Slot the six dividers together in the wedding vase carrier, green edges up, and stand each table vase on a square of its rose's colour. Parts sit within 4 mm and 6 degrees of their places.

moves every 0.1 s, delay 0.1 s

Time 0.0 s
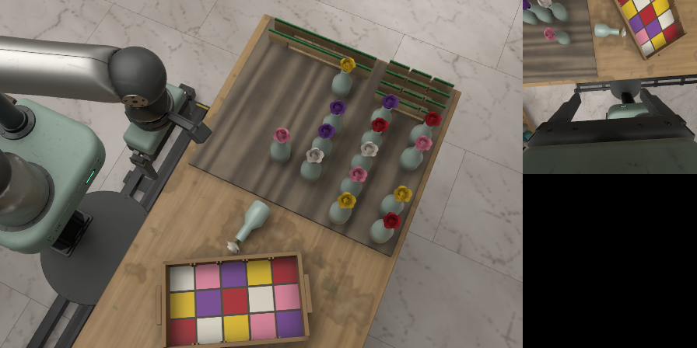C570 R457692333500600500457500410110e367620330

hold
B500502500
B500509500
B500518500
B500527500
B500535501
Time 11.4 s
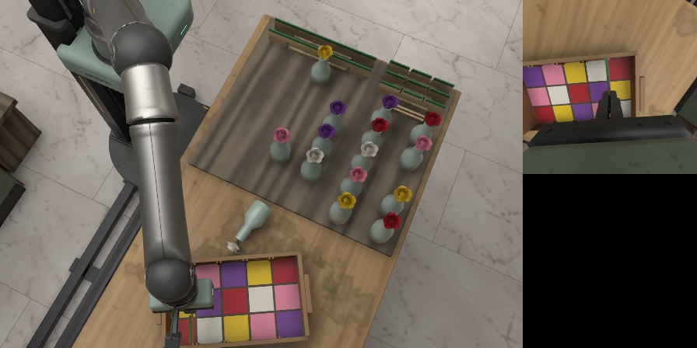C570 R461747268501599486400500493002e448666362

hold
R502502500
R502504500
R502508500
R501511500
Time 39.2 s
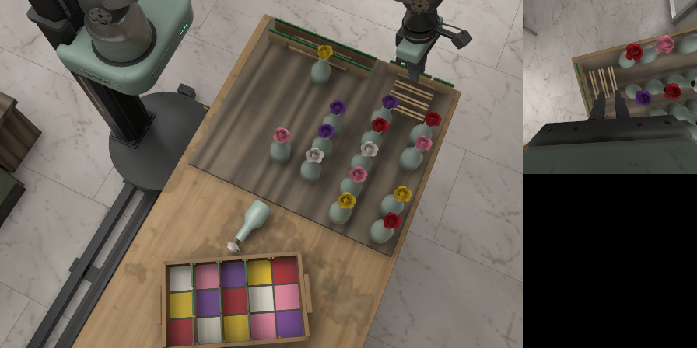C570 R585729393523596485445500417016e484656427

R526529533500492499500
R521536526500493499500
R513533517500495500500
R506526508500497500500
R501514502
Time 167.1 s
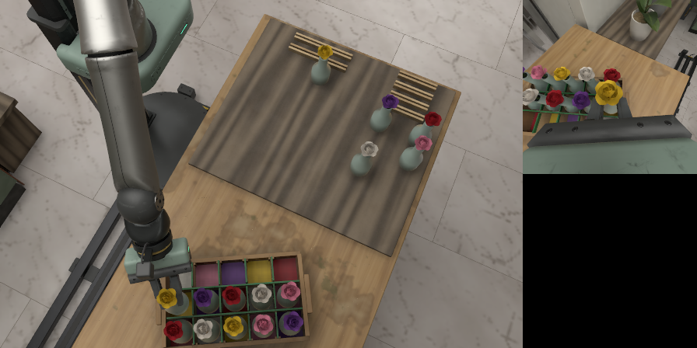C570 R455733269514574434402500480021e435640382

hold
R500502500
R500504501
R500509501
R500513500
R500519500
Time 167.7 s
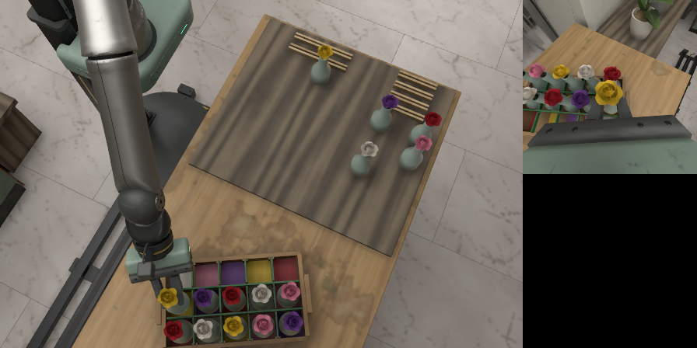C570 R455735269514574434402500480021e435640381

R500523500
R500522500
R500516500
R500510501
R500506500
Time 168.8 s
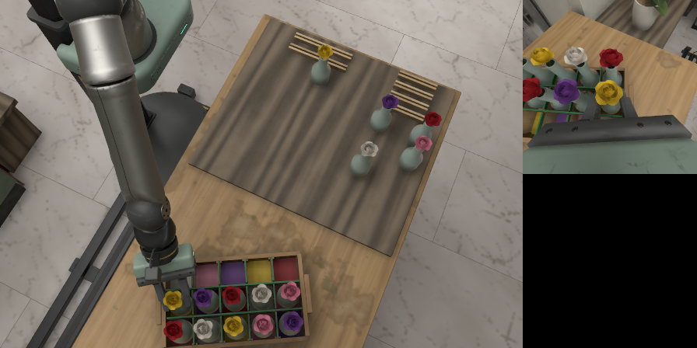C570 R455748269514574434402500480042e432644374

hold
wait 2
R498491508
R497481518
R499474527500496500500
R503475534500491500500
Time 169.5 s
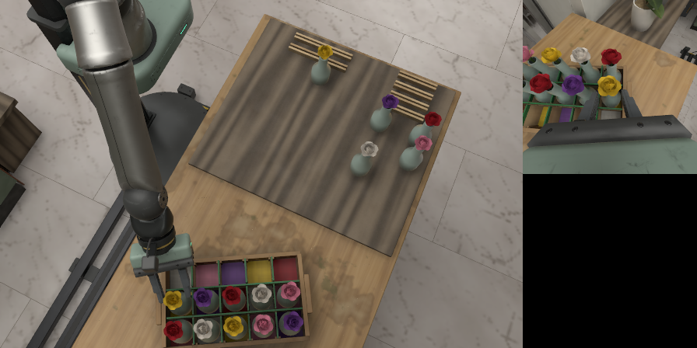C570 R454742275514574434402500479042e432641379

R508478541500487500500
R516481548500483500500
R522486550500481500500
R524490550501481500500
R526493550501481500500
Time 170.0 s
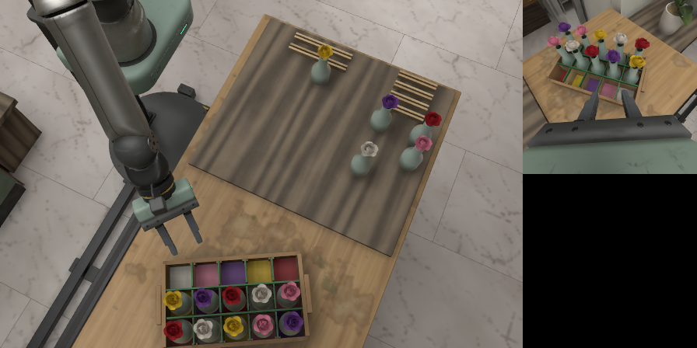C570 R462732299532574441412500452042e414629393

R527495550500481500500
R528497550500481499500
R529498550501480499500
R528498549501480500500
R528498549500480500500
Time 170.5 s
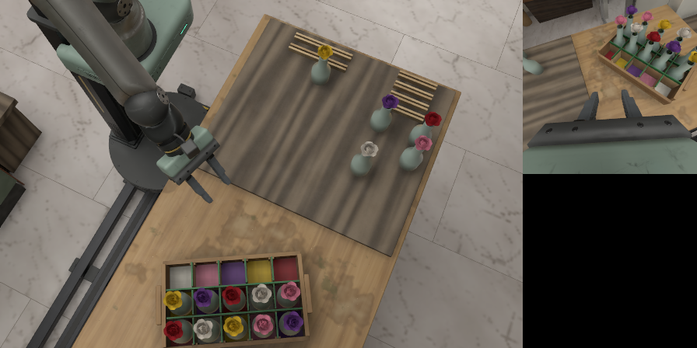C570 R477730327551574456435500424042e400626401

R529499550500481499500
R528498550501481499500
R528498550501480500500
R527499550500480500500
R527498550500481499500
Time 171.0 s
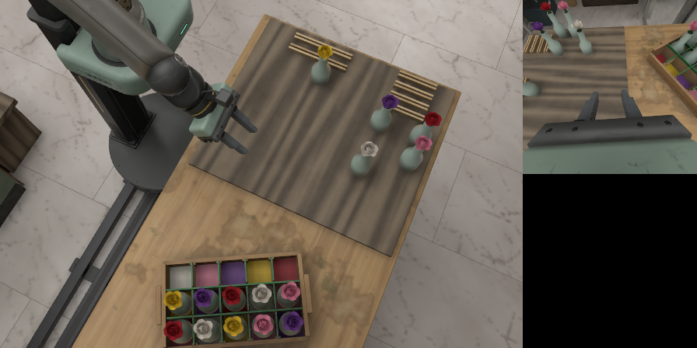C570 R492729354563575477467499406042e394627401

R526498551501481499500
R526499551501481500500e507503490
R526499550500481500500e513502490
R527500551500481500500e516503487
R527501550501481500500e520505485
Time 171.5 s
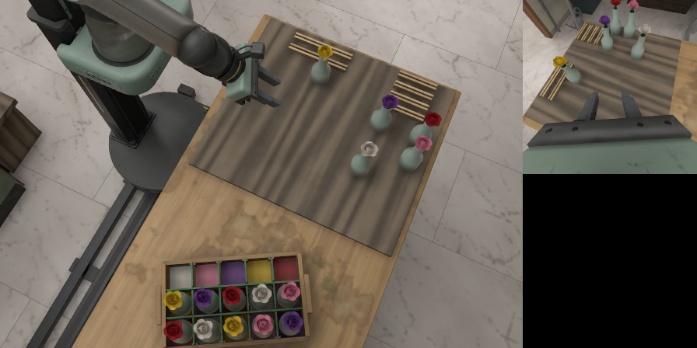C570 R507728382567574501502499400042e397629397

R528503549501482500500
R527505546500483500500
R522507535500487500500
R517508522501491500500
R509506511
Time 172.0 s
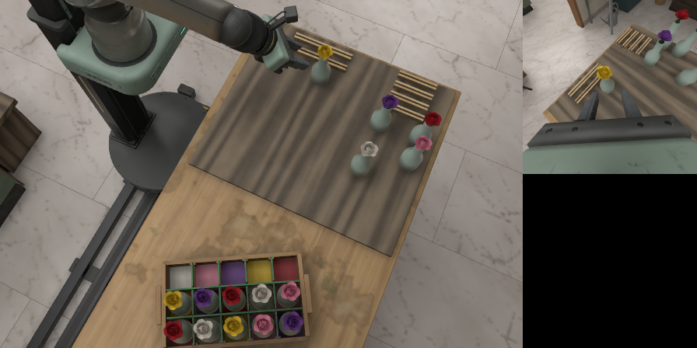C570 R521731405563575521532500405042e411631389

hold
hold
hold
R510511504
R520523508
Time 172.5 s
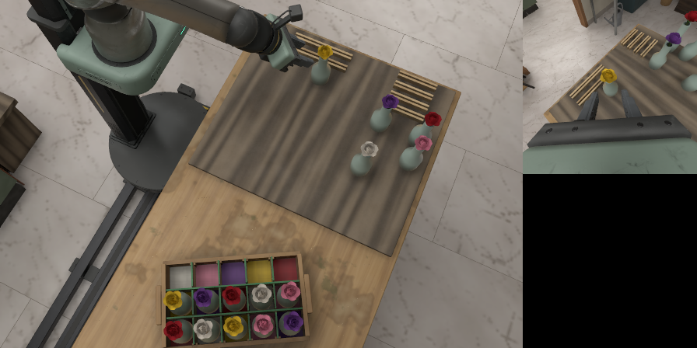C570 R523733407563574523533500406042e415633387

R524528509
R522526508
R519522507
R515517505
R507509503
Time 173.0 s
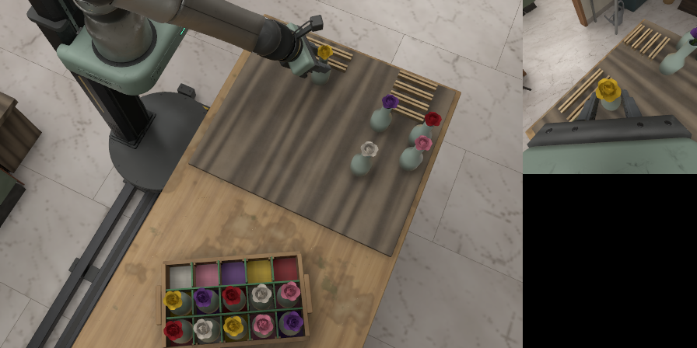C570 R535747412563574523534501406042e434639382

hold
hold
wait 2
R500500500500500500460
R500500500500500500460
R500500500500500500470
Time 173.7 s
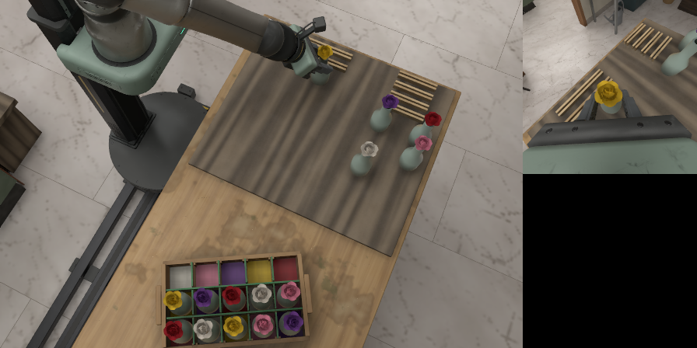C570 R536748412563574523534500406030e437641382

hold
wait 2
R498490492500502500500
R496481482500506500500
R491481467500511499500
R488486454500514499500
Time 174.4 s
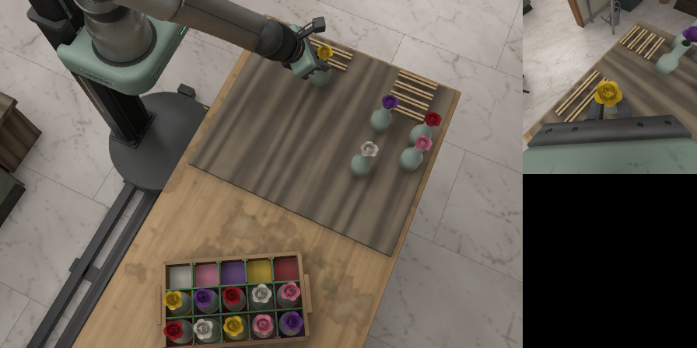C570 R535744408564575520529501404021e433638384

R485489447500515500500
R485491446500516500500
R485492446500517500500
R485492446499516500500
R484492446499516500500
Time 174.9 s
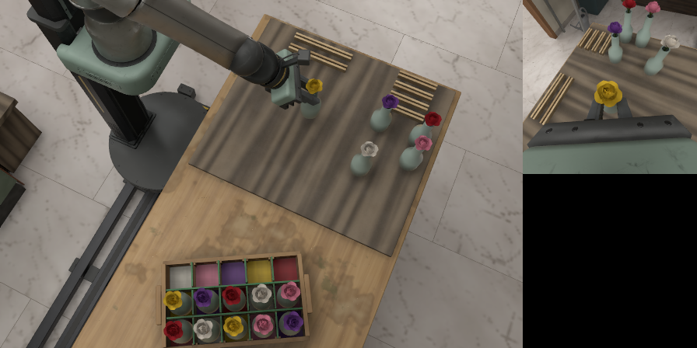C570 R527738380567574501500501400021e420634386

R484492446500516500500
R484492446500516500500
R484493446500516500500
R484493446500516500500
R484492446500516501500
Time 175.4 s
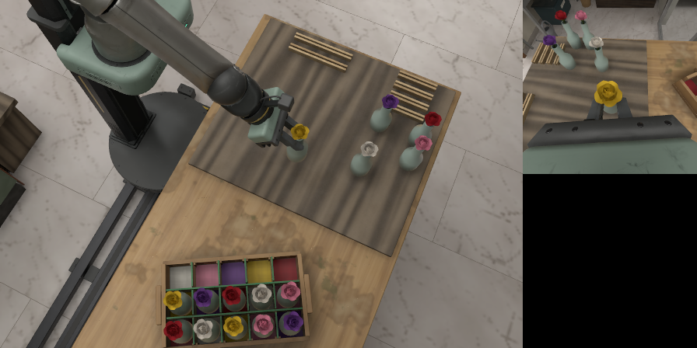C570 R518733350564574481470501404021e417631389

R484492447500516501500
R483492447499516500500
R482493447499516500500
R483493447500516500500
R484494447500516500500
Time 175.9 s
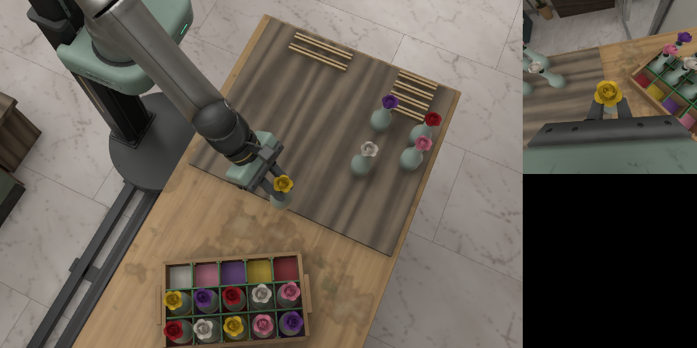C570 R508729320555574462443500418021e422631391

R483496446499517500500
R482500447499517500500
R483504451500515500500
R488511465500511500500
R494516482499507500500
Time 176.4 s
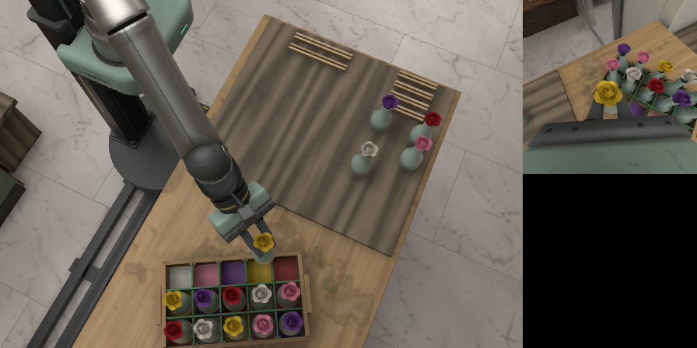C570 R498728291541574448421501439021e433636387

R498511494
hold
R500500500
hold
hold
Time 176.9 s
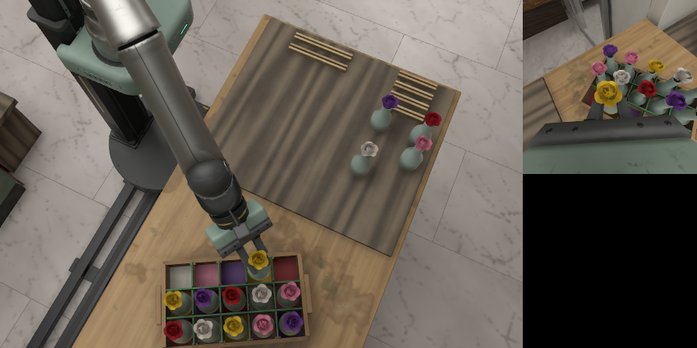C570 R497733286538574444417500444021e436639384

hold
R500502501501500500500
R500505501
R500509501
R500515501
R500521500
